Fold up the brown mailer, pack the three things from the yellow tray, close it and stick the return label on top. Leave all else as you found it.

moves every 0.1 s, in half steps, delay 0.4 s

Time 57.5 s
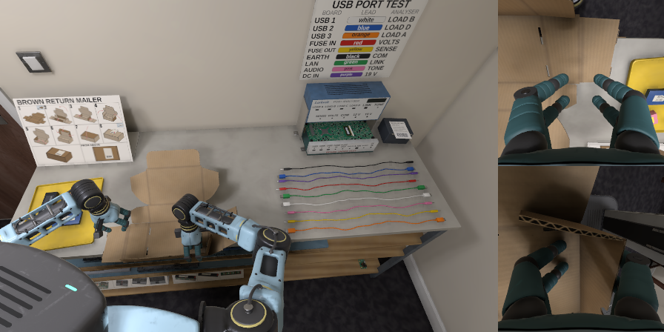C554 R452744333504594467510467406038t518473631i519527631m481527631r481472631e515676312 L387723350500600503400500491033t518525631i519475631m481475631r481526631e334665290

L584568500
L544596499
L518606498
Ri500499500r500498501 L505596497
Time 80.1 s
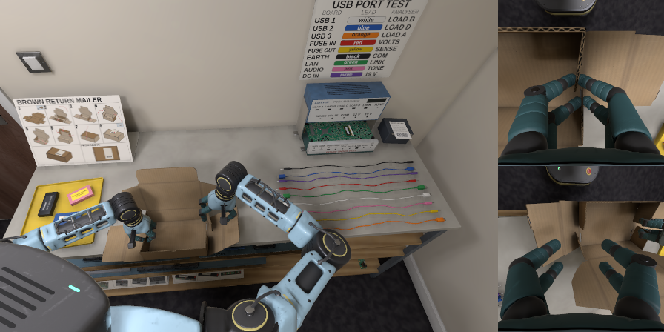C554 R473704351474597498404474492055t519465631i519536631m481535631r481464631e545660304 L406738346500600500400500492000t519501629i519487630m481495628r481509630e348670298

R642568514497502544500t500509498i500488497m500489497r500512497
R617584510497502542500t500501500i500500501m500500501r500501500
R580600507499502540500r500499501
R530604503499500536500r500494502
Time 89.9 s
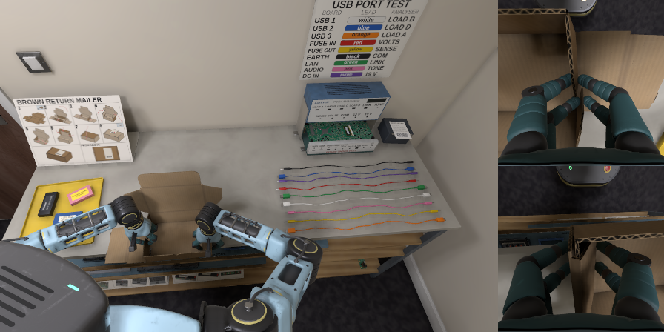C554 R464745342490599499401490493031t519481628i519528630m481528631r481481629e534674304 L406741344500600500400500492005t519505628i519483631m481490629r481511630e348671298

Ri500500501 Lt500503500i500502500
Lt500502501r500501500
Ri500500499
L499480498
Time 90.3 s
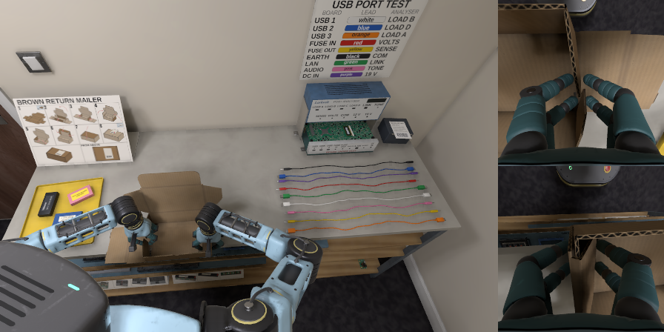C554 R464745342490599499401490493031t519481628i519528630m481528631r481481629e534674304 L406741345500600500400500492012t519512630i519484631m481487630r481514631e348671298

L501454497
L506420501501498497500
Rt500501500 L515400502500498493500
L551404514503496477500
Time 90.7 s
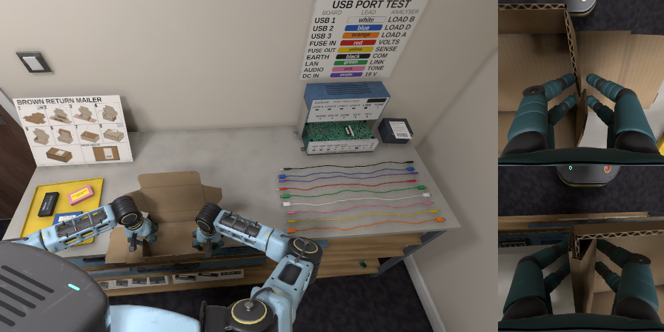C554 R464745342490599499401490492031t519481628i519529631m481528631r481481629e534674304 L406740344500600500400500492014t519515631i519485631m481486631r481515631e348671298

L592426528504492457500
L625450538508488444500
L637466543509486438500
L624476537508488444500
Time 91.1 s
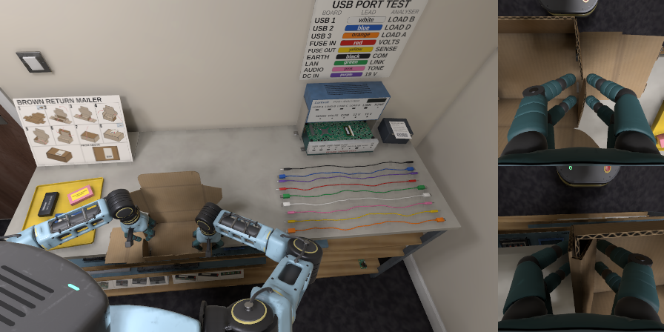C554 R464745342490599499401490492031t519481629i519529630m481528631r481481629e534674304 L409727345504600501401504491014t519515632i519485631m481486631r481515631e346667299

L600480530508490453500
Rt500501499 L568486519505492466500
hold
hold
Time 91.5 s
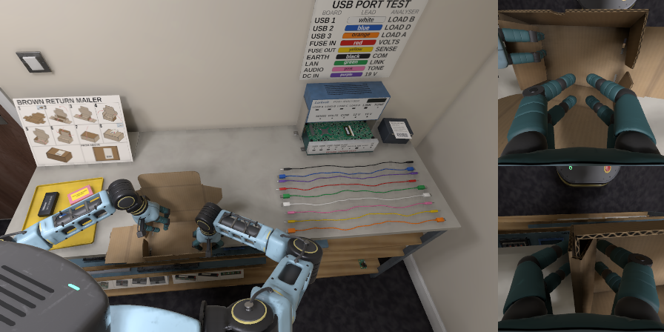C554 R464745342490599499401490492031t519481629i519529630m481528631r481481629e534674304 L429720352533594505407533485014t519515632i519485631m481485631r481515631e351670300

hold
hold
hold
hold
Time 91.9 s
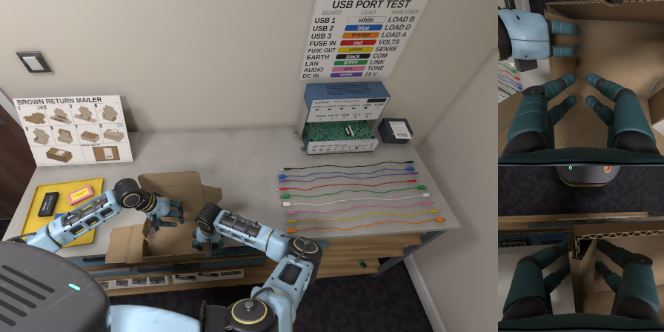C554 R464745342490599499401490492031t519481628i519529630m481528631r481481629e534674304 L438718354546589508413546483014t519515632i519485631m481485631r481515631e354673300

Rt500501500
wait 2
Rt500494503i500496501m500499500r500500502
R503500498m500501500
Rr500501502
R506500499500498500500t500503500i500495499m500494499r500504499 L503500498501500497500
Rt500513496i500482495m500481495r500516494 L524502501503500489500
R506500499t500520493i500471489m500470489r500526487 L548504506505500478500
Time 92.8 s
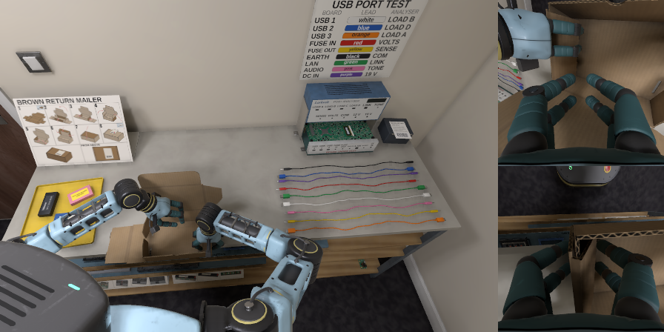C554 R464745342490599499401490493033t519478630i519528631m481528631r481480630e534674304 L438718354546588508413547483014t519515632i519485631m481485631r481515631e354673300

Rt500518493i500471488m500470488r500528486 L575508511507500470500e532522499
R503500498t500513494i500476489 L591510514509500461500
R503498498m500476490r500522489 L599510516509498457500
R503498498500498500500t500511496 L602512517511498456500
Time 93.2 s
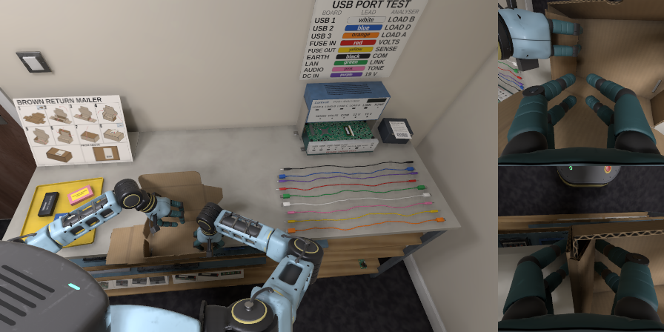C554 R465745342490599499401490492024t519482629i519522630m481523630r481483630e534674304 L440719355549587509415549483014t519515632i519485631m481485631r481515631e355674300

R504498500 L588516514509498464500
R503498498 L571522508507498472500
L543518504
L522510501
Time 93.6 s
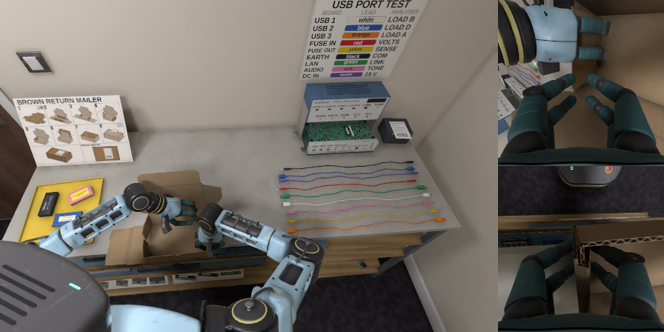C554 R465746342490599499401490492016t519486628i519518629m481520629r481487628e535674304 L454720357565575512426566485014t519515632i519485631m481485631r481515631e363679299

hold
hold
hold
hold
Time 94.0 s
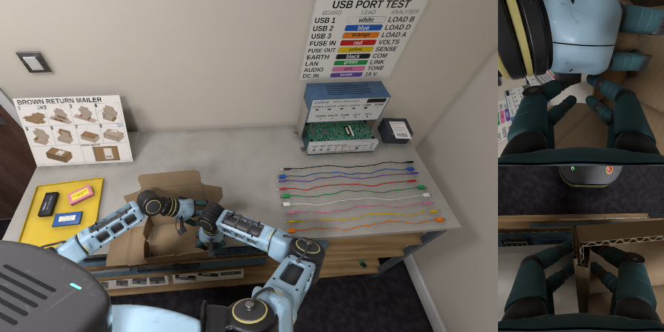C554 R466746342490599498401490491017t519485628i519518629m481520629r481487628e535674304 L465723359575565514436576487014t519515632i519485631m481485631r481515631e369682298

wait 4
L498508497
L498516497
Rm500476489 L498522497
L499520498
L499520498t500502500
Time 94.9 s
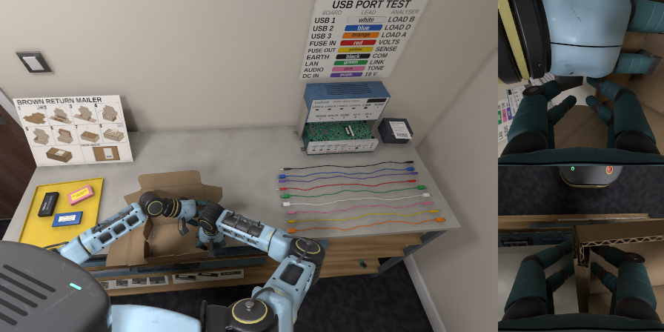C554 R466746342490599498401490491017t519485628i519518629m481519629r481487628e535674304 L466723359575564514437577487014t519515632i519485631m481485631r481515631e369683298

L499520498r500503501
L499518498t500507502r500506502
Lt500509503r500508503
Lt500512504r500510504
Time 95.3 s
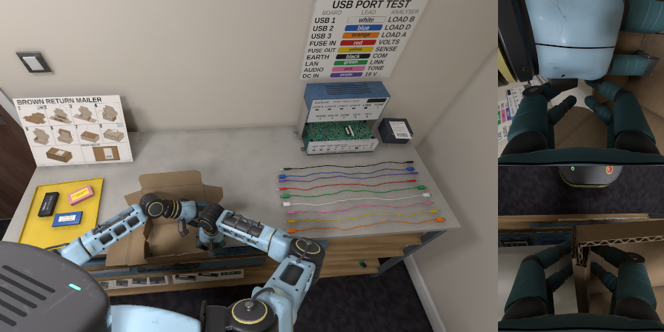C554 R466746342490600499401490491017t519485628i519518629m481519629r481487629e535674304 L466726359575564514437577487009t519511630i519485631m481485631r481511630e370683297

Lt500513504r500512504
Lt500515505r500513505
Lt500516505r500515505
Rt500506498i500489496m500488495r500512495 L499500503t500530504i500489500m500488500r500529504
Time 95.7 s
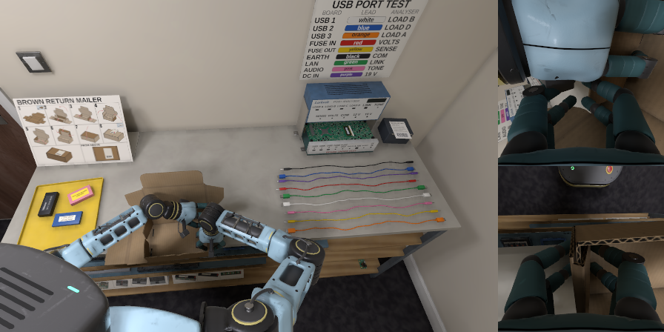C554 R466746342490599499401490491017t519485628i519518629m481519629r481486629e535674304 L465726359575564515437577487006t519508628i519485631m481485631r481508628e370684297

Rt500500499i500499500m500501500r500501500 L500476504501498502500t500537502i500486500m500485500r500535502
Rt500498500i500502500m500502500r500498500 L483462503500496507500t500539501m500487500r500537501
L452458494496496521500t499534499r500533500
L408462479492498540500t499526498r500525499
L369460463488500557500t500498500r500495500
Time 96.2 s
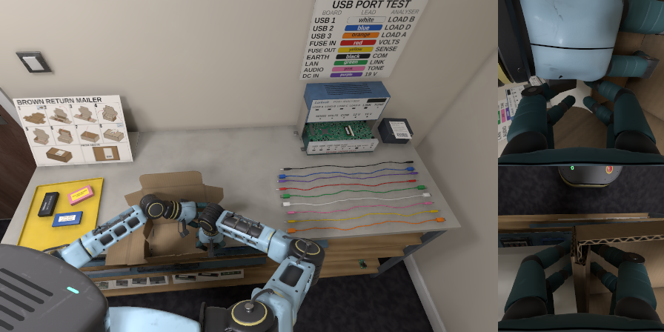C554 R466746342490599499401490491019t519485628i519520630m481521630r481486629e535674304 L466724359576564515438577487023t519518630i519478631m481478631r481518630e370683297

Rt500501500i500498499m500497499 L340470450485502570500t500483502r500484501e417432518
L326480445484504578500t500480502r500482501
Ri500497499m500496499r500502499 L323492445484508580500t500487500
Rm500496499 L324506444483512579500r500494500
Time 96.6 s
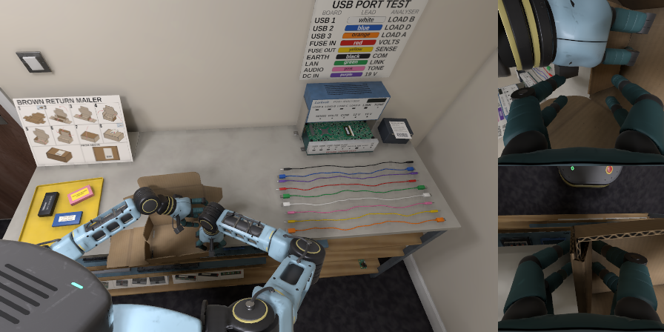C554 R466746342490599498401490491023t519482629i519522630m481524630r481483629e535674304 L455719357564576514426565483062t518550630i519471631m481471631r481548630e362678299

Rt500502499 L344528448485514570500
Ri500497499m500495499 L372552456487514559500
Ri500497499 L412578467491510543500
Rt500502500 L450598479
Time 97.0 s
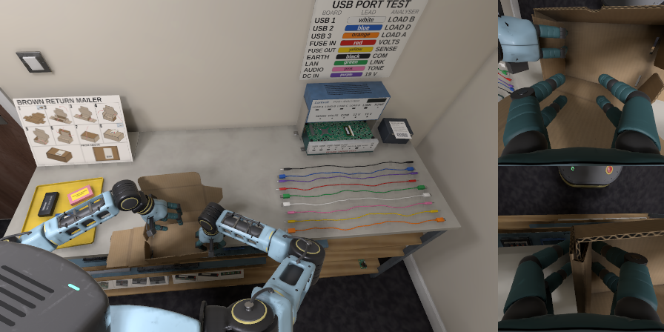C554 R466745342490599498401490491023t519482629i519521629m481523630r481483629e535674304 L427717349528596506406529482043t518530631i519471631m481471631r481531631e350669300

Ri500497500r500502500 L477604489
L492596495
Rm500495499r500503500 L498570497
Rt500502499i500497499r500503499 L500540496
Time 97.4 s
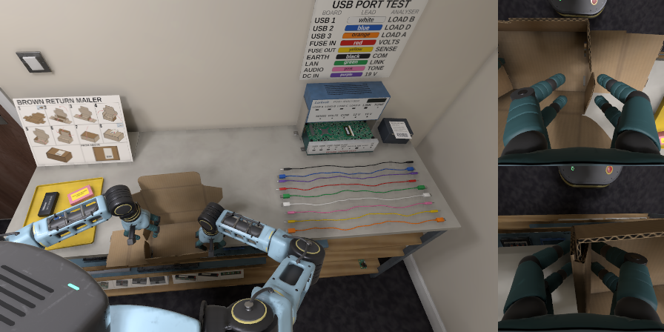C554 R466745342490599498401490491022t519483628i519521629m481522630r481484629e535674304 L410726344504600501401504487042t518529631i519471631m481471631r481529632e346667299

hold
hold
Rt500502499 L499502498
Rm500496498
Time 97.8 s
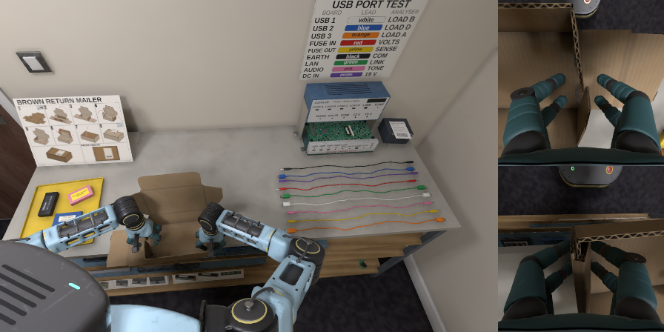C554 R466745342490599498401490491021t519483629i519520630m481521630r481484629e535674304 L408740343500600499401500488042t518529631i519471631m481471631r481529632e348672298

hold
Lt500496500i500505500m500505500r500494499
Rt500502500 L500498496
L500496493t500496500m500505500r500494500
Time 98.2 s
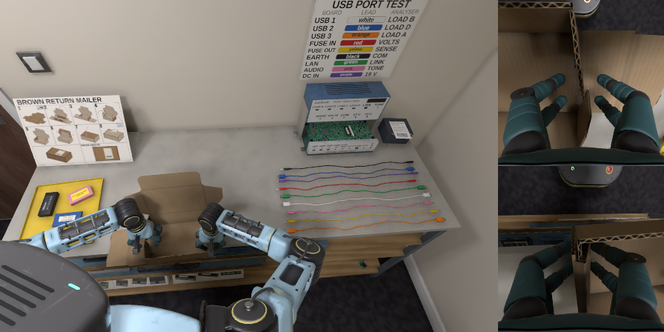C554 R466745342490599498401490491020t519483628i519520629m481521630r481484629e535674304 L408742343500600500401500488042t518529631i519471631m481471631r481529632e349672297

Lt500496500i500505500m500505500r500495500
Ri500498499 L500496493t500496500i500505500m500505500r500496500
Rm500497499 Lt500496500m500505500r500495500
L500498496t500496500i500505500m500505500r500495500
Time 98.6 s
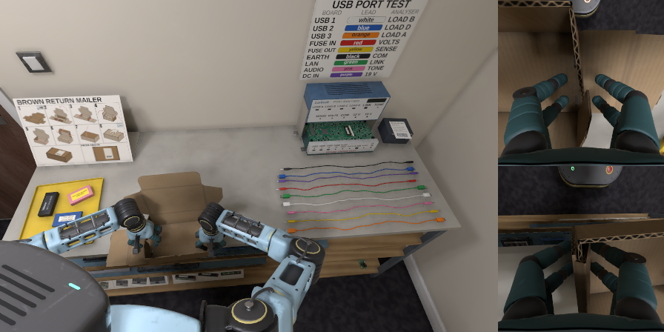C554 R466745342490599498401490491020t519483628i519520629m481521629r481484629e535674304 L408742343500600500401500488035t518526631i519475631m481475631r481524631e349672297

Lt500496500i500505500m500505500r500495500
Lt500496500m500505500r500495500
Lt500496500i500505500m500505500r500495500
Lt500496500i500504500m500505500r500495500
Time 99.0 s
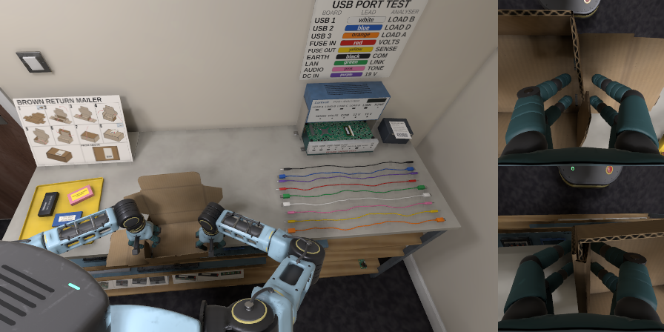C554 R466745342490599498401490491020t519483629i519520629m481521629r481484629e535674304 L409741342500600500401500488026t518522631i519479631m481480631r481520631e348672297

Lt500496500i500504500m500505500r500495500
Rt500501500m500497500 Lt500496500i500505500m500505500r500495500
Rr500502499 Lt500496500m500505500r500495500
Ri500498500 Lt500496500i500505500m500505500r500495500
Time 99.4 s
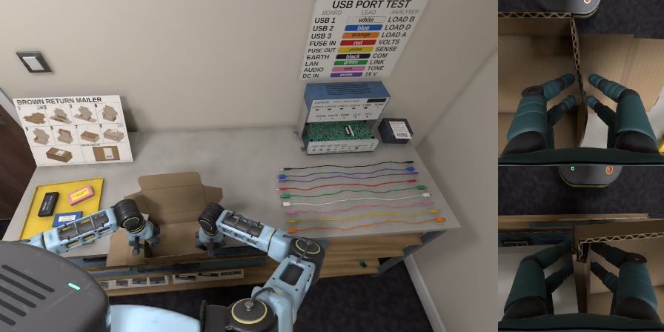C554 R466745342490599498401490491020t519483629i519520629m481521629r481484629e535674304 L409741342500600500401500488015t518516631i519485631m481486631r481514631e348672297

Rt500501499 Lt500496500i500505500m500505500r500495500
Lt500496500i500505500m500502500r500499500
L501502497t500496500i500505500m500500499
L501506497t500496498i500507497m500509496r500490496
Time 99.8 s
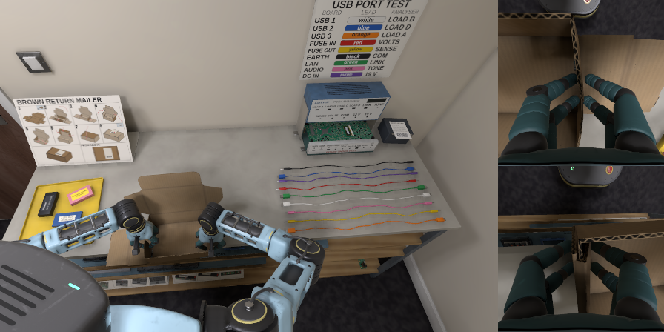C554 R466745342490599498401490491020t519483629i519520629m481521630r481484629e535674304 L408741342500600500401500488006t518512631i519489631m481491631r481510631e348672297

Rr500503499 L501510497t500486492i500522487m500524486r500475485
Rm500497499 L499512498t500478486i500533475m500536475r500464474
L499514498t500476484i500536471m500538470r500462469
L498516497i500535472r500463471
R500500500i500499499 L498516497t500477486m500537471
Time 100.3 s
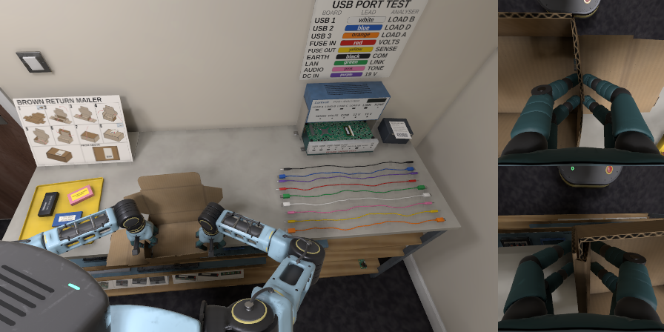C554 R466745342490599499401490491021t519483628i519520629m481521630r481484629e535674304 L409742342500600500401500488000t518509631i519493631m481493631r481508631e348672297

Rt500501500 Li500534473
Rm500498499
hold
Rr500502499
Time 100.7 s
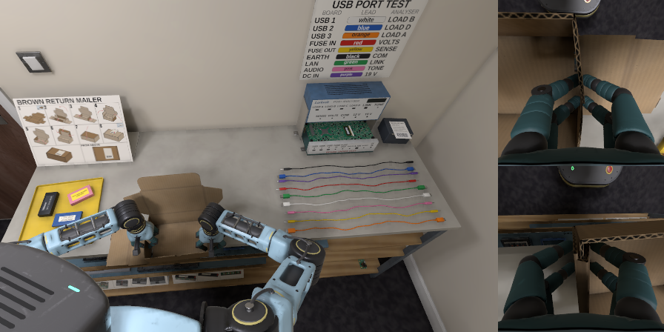C554 R466745342490599499401490491020t519483628i519520629m481520629r481485629e535674304 L409742342500600500401500488000t518507629i519495630m481494630r481506631e349673297

hold
L499514498t501478487i500533475m500535474r500464473
Rm500499499 L499516498t501479488i500532476m500534475r500465474
L499518498i500531477m500534476r500466475
Ri500500501 L499520498t500480488m500533476
Rt500500501i500500501m500499500r500501500 L499520498i500530478r500467476
L499522498t500480489m500533477r500467477
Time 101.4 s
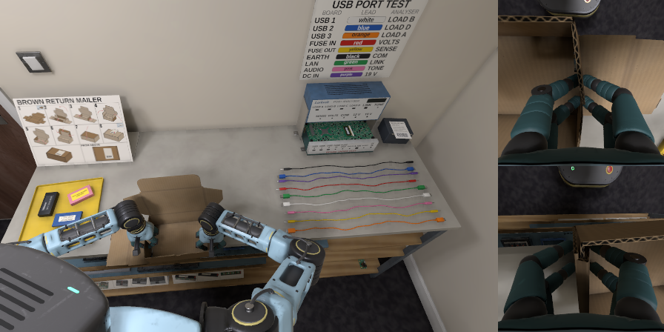C554 R466746342490599499401490491020t519484628i519520629m481520629r481485628e535674304 L409742342500600500401500488000t518507629i519495630m481494630r481506631e349673297

L499522498
Ri500500499 Lt501480489i500529479
hold
Rt500500499 Li500529480m500532478
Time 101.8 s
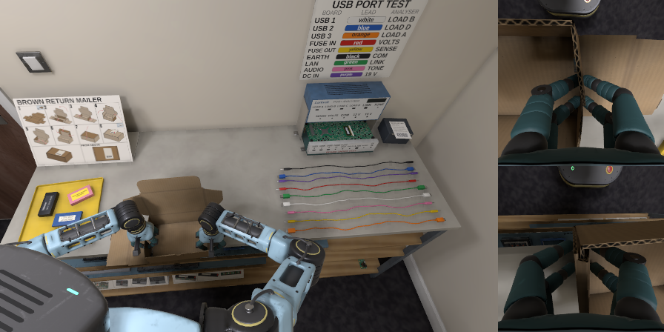C554 R466745342490599499401490491021t519483629i519520630m481521629r481484629e535674304 L409743342500600500401500488000t518508629i519495630m481494630r481506631e349673297

Rm500498500
hold
Rt500495502i500499502m500503502r500496502
R502500499500498500500m500504502
R503500501r500496502
R504500500t500505499i500492498m500490498r500509498
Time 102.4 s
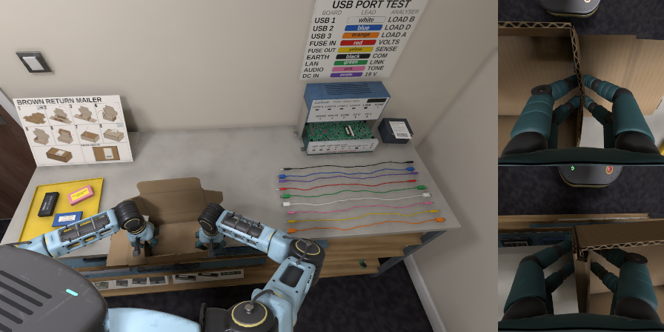C554 R466745342490599499401490491022t519483628i519521629m481521629r481484629e535674304 L409743342500600500401500488000t518508629i519495630m481494630r481506631e349673297

R507502500500498500500t500514495i500480492m500477492r500521491
Rt500520492i500471486m500468486r500530485
R506500499m500475488r500524487
R503500498500496500500t500512495i500480489m500479489r500524487
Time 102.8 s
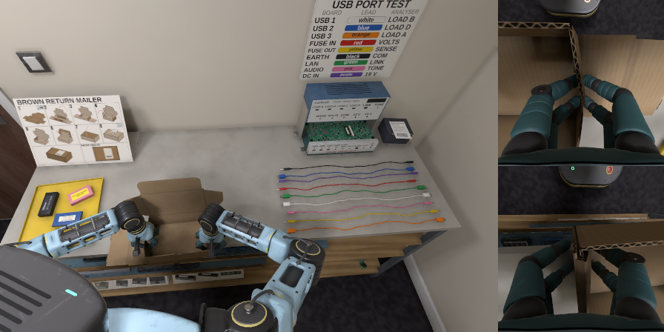C554 R466745342490599499401490490027t519478631i519521631m481524631r481481631e535673304 L408743342500600500401500488000t518508629i519495630m481494630r481506631e349673297

Ri500480490
R504500500
Ri500479489
Rt499510496i500478488
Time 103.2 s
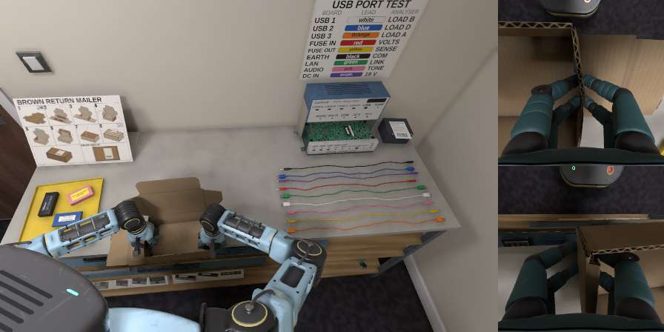C554 R467745342490599499401490489004t519490627i519510627m481511628r481491627e536673303 L408743342500600500401500488000t518508629i519495629m481494630r481506631e349673297

Rm500478488
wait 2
Rt500508497i500482491m500482491r500520490 L501512497t500490496i500516492m500517491r500482491
Rt500506497i500484492m500484492r500518491 L499506498t499500500i500501500m500499500r500499500
Rt500505498i500485493m500485493r500516492 Lt500502500i500498500m500498500r500502500
Ri500486493m500486493r500515492 Lt500504500i500496500m500496500r500504500
Rt500504499i500486494m500487494r500515493 L501504497
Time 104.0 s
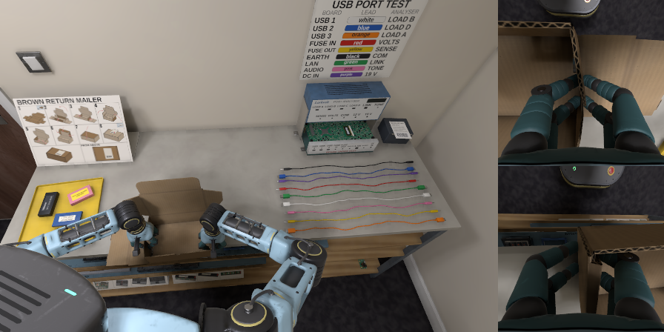C554 R467746341490599499401490489004t518491627i519511628m481511628r481491628e536673303 L408743342500600500401500488000t518508629i519495630m481494630r481507631e349673297

Ri500487494r500514493 L501496497m500498500
Ri500488495r500514494 L500472496i500496500m500496500r500504500
Ri500489495m500488495r500513494 L499446498t501501501i500495501r500504500e490476511
L499416498m500497500
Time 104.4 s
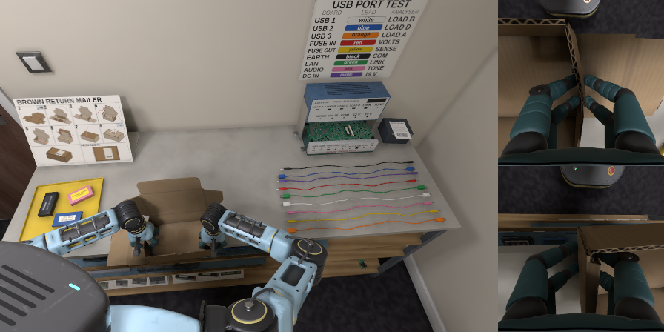C554 R468746342490599498401490488004t518490628i519511628m481511628r481491628e536673303 L408744342500600500401500488004t518512630i519492630m481490631r481510631e349673297

L506398501501498497500
L532400511502496485500i500498500m500498500
Ri500490495 L567414525504494469500t500501500
L604436539507492454500
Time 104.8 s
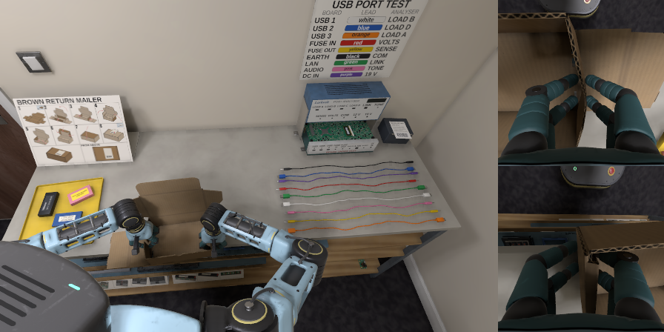C554 R468746342490599498401490488004t519490628i519511628m481512629r481491628e536673303 L408737342500600500401500488010t518514630i519488631m481487631r481514631e347671297

L629454550509490443500i500499500
L642470551511488434500
L645478549512488432500
L642490544513492433500
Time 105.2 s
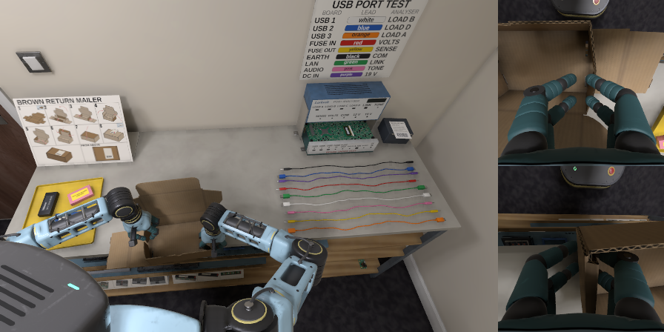C554 R468746342490599498401490488005t519490628i519511628m481512629r481491628e536673303 L414724344510600502402510486012t518514631i519486631m481485631r481515631e346667299

L638500537515494437500
L632510532516496441500
L624516527515498444500
L603522519512498455500
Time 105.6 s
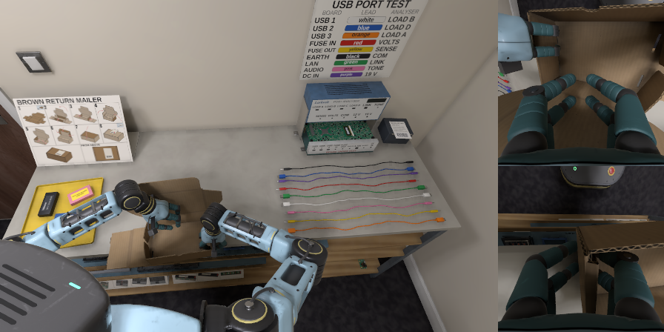C554 R468746342490599498401490488005t519490628i519511628m481512629r481491628e536673303 L440719354546589508413546481013t518515631i519485631m481485631r481515631e356673301

L577530514511498468500
L546532507
L522534501
L506530499
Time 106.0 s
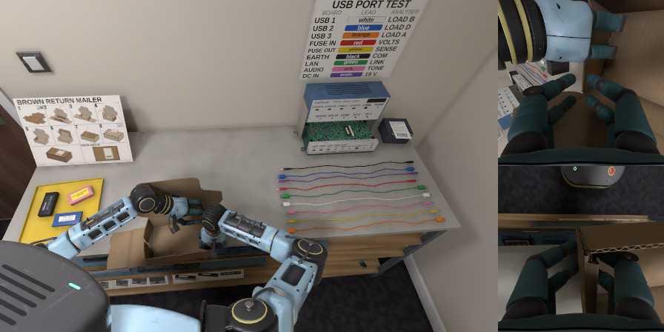C554 R468746342490599498401490488005t519490628i519511628m481512629r481491628e536673303 L461720359570570514431571484013t518515631i519485631m481485631r481515631e366680299

L501528497e506504499
L499526498t500501501
L499528498500500500500t500504502r500504501
Lt500507503r500507502
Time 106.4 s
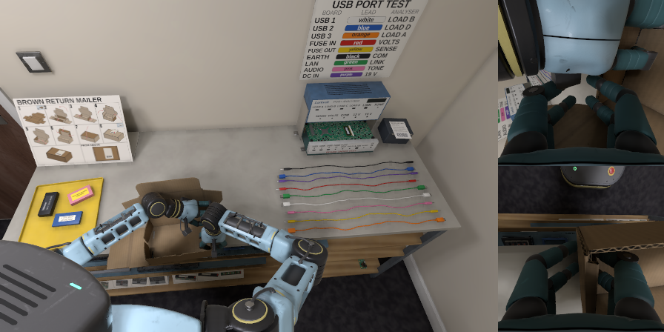C554 R468746342490599498401490488005t519490628i519511628m481512629r481491628e536673303 L467725360575565516437576486013t518515631i519485631m481485631r481515631e371683298

Lt500510504r500510503
Ri499491496m499489495r499513494 L497518499t500513504r500513504
Ri499491496m499489495r499513494 Lt500515505r500515505
Ri499491496m499489495r499513494 Lt500517505r500517505
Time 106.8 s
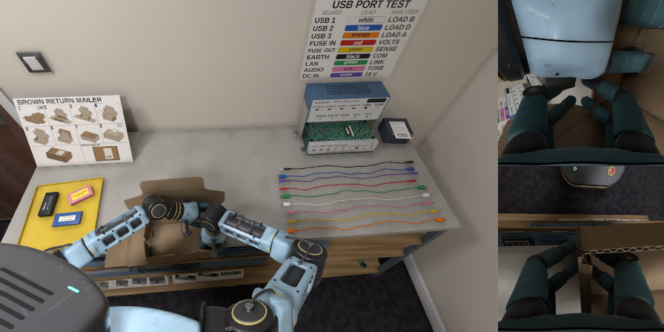C554 R468746342490600499401490488005t519489629i519510628m481511629r481491629e536673303 L467727359575564516438577486005t519507628i519485631m481485631r481506628e371683298

Ri499491496m499489495r499513494 Lt500518506r500519506
Ri499491496m499489495r499513494 Lt500520506r500520506
Ri499491496m499489495r499513494 L497522499t500521506r500521506
Ri499490496m499489495r499513494 L497524499t500522506r500522506
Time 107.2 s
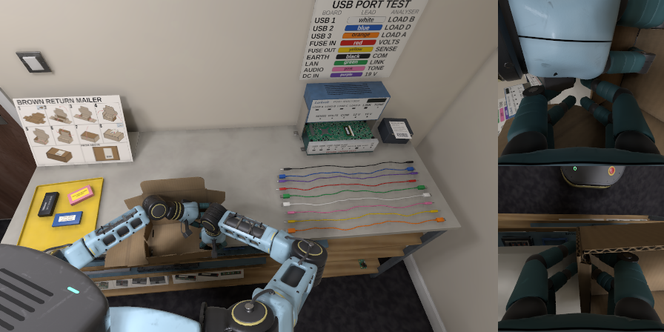C554 R468746342490600499401490488005t519489629i519510628m481511629r481491629e536673303 L467727359575564516438577486005t519507628i519485631m481485631r481507628e372683298

Ri499490496m499488495r499513494 Lt500522505r500523505
Ri499490496m499488494r499513494 Lt500523505r500524505
Ri499490495m499488494r499513494 L500526500t500523505r500524505
Ri499490495m499488494r499513494 Lt500523505r500524505
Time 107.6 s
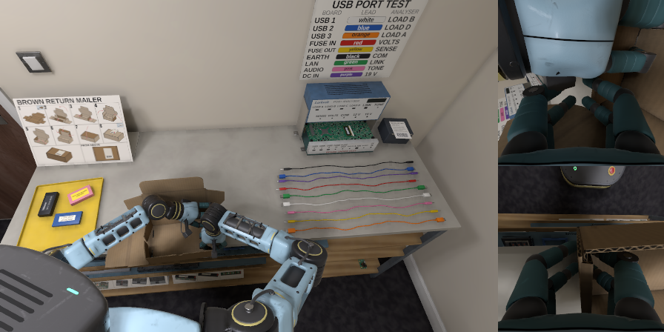C554 R468746342490600499401490488005t519489629i519511628m481512629r481491629e536673303 L467727359575564516438577486008t519510629i519485631m481485631r481509629e371683298

Ri499490495m499488494r499513494 Lt500524505r500525505
R501500502500500500500i499490495m499488494r499513494 Lr500526504
Ri499490495m499488494r499513494 Lt499525504r500526504
Ri499490495m499488494r499513494 Lr500526504
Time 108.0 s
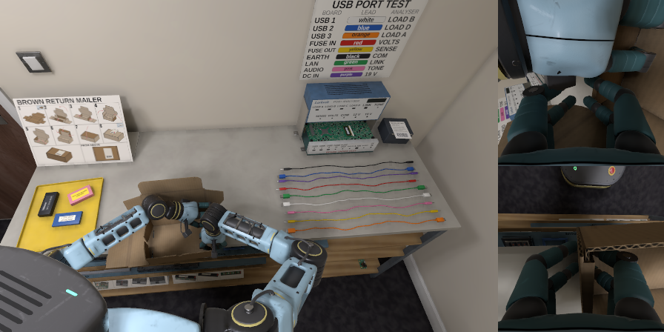C554 R468746342490600499401490488005t518489629i519511629m481512629r481491629e536673303 L467726359575564516438577486010t519512630i519485631m481485631r481511630e372683298

Ri499490495m499488494r499512494 Lr500526504
R501502502i499490495m499488494r499512494 Lt499524504r500526504
Ri499490495m499488494r499512494
Ri499490495m499488494r499512494 Lr500526504
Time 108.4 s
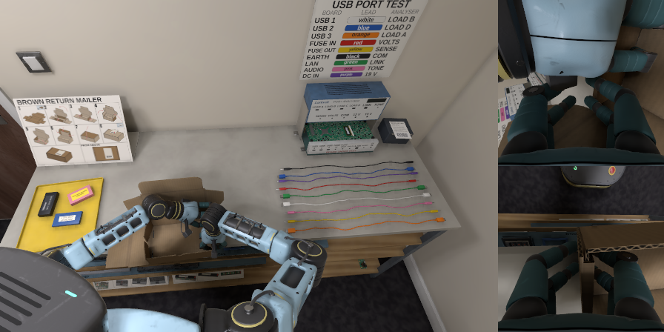C554 R468746342490600499401490488005t518490628i519511629m481512629r481491629e536673303 L467726359575564516438577486012t519514631i519485631m481485631r481513630e372683298

Ri499490495m499487494r499512494 Lt499524504r500527504
Rt501504498i499490495m499487494r499512494 Lt499525504
Rt500502499i499495498m499493497r499506497 L497518499t499536500i500490500m500490500r500538500
Rt499500500i500500501m500501500r500500501 L493494500500498500500t499538500r500540500
Rt500498500i500502500m500502500r500498500 L479474496499496506500t500537499r500541498
Rt500495501i500504500m500504500r500496501 L454462491497496514500r500536498
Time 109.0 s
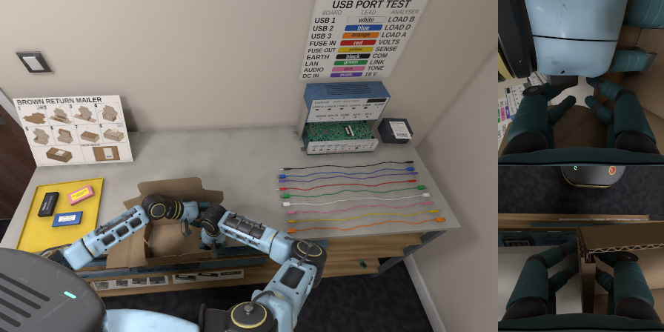C554 R468746342491600499401490488005t519490628i519511629m481512629r481491629e536673303 L467726359575564516438577486013t519514631i519485631m481485631r481514631e372683298

Rr500495500 L418458478493498530500
Rt500497500 L378464462487498548500t500498500i500505499m500506499r500497500
R499482498501498494500t500499500 L352466450485500563500t500474499i500513497m500513497r500469498
R498454497504496483500 L331476439483500572500t500496500i500499500m500499500r500495500
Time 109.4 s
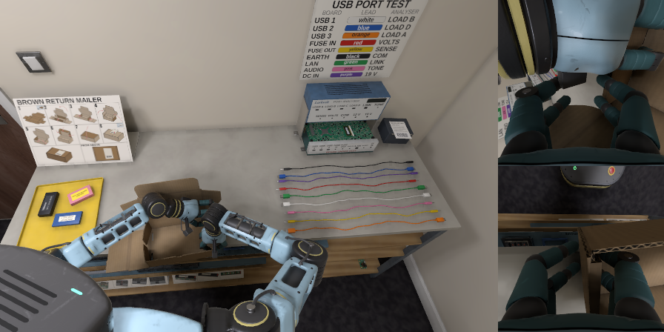C554 R468747342490599498401490488010t519488628i519514630m481518630r481490629e536674303 L466721360573566517436576484044t518537632i519476631m481476631r481537631e369682298

R497418499504496479500 L327488428485504570500t500495500m500495501r500493500
R496388505 L329504417487506562500t500495500i500492502r500495500
R474384518501498490500t500499500r500498500 L336516408489508554500t500488500r500489500e410460461
R438404533t500498501i500502501m500501501r500496501 L342526403492510547500t500497499i500505499m500505499r500493499e410464449
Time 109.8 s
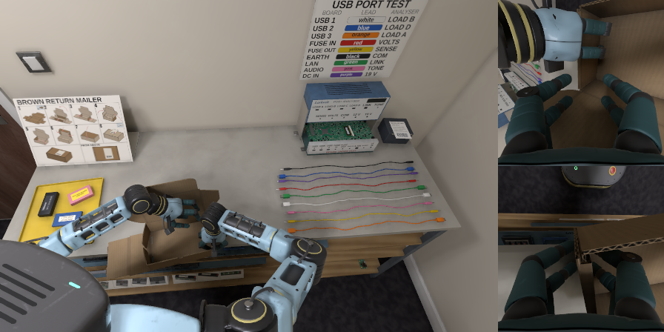C554 R468745342492600499401491488014t519485629i519516629m481517630r481486629e536673303 L448717355556582514421557480034t518532631i519482629m481482629r481533631e359677299

R402448544t500496501i500503501m500502501r500495501 L346528398492510545500t500496500i500499500m500499500r500496500
R385496550t500496502i500504501m500503501r500495502 L346532398492510545500t500496499i500505499m500505499r500495499
R399544541t500496501 L353534398494508539500t500490498i500510497m500511497r500488497
R434588526i500503501r500497501 L365538395497506530500t500499500i500497500m500498500r500499500
